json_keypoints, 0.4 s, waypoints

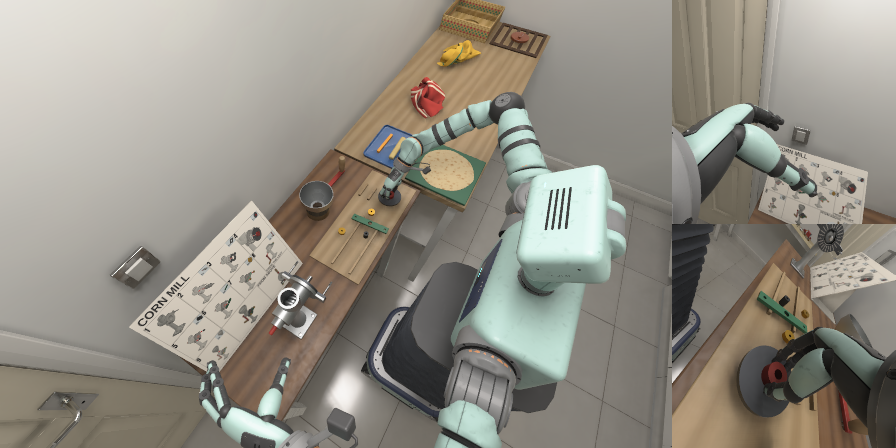R 438 -298 41, 0 0 -100, 30 95 0, 23, tips 12 15 104, 21 50 106, 3 50 105. L 371 417 516, 61 -61 -50, -77 -60 -22, 81, tips 13 10 103, 18 -89 104, 3 -89 105. Base. Camera 244 391 982, 27 -43 -86, -85 -53 0
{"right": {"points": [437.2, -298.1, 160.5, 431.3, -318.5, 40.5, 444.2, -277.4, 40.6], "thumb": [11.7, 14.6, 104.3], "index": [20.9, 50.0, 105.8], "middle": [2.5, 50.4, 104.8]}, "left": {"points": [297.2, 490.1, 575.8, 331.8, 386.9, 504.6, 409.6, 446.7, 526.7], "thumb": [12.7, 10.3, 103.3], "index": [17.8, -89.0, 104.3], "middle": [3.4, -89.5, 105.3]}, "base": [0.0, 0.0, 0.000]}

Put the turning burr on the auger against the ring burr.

{"right": {"points": [437.0, -297.9, 171.7, 433.1, -311.1, 51.6, 441.4, -284.4, 51.7], "thumb": [16.4, 45.1, 95.2], "index": [16.3, 31.3, 97.2], "middle": [3.3, 42.4, 101.3]}, "left": {"points": [296.0, 491.1, 575.7, 330.6, 387.8, 504.6, 408.4, 447.6, 526.7]}, "base": [0.0, 0.1, 0.000]}
